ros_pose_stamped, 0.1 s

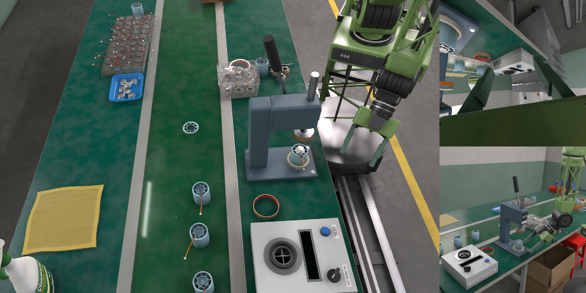R 694 88 892, 69 -12 -71, 4 99 -13, 78. Base. Camera 1403 44 1738, -54 -31 -78, -44 90 -5
pose: {position: {x: 0.6943, y: 0.0879, z: 0.8916}, orientation: {x: -0.007, y: 0.926, z: -0.068, w: 0.371}}
gripper: {position: 0.0780}
base: {forward: 0.0000, left: 0.0000, turn_left: 0.000}

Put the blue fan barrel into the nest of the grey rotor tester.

pose: {position: {x: 0.6803, y: 0.0578, z: 0.8811}, orientation: {x: 0.127, y: 0.908, z: -0.091, w: 0.390}}
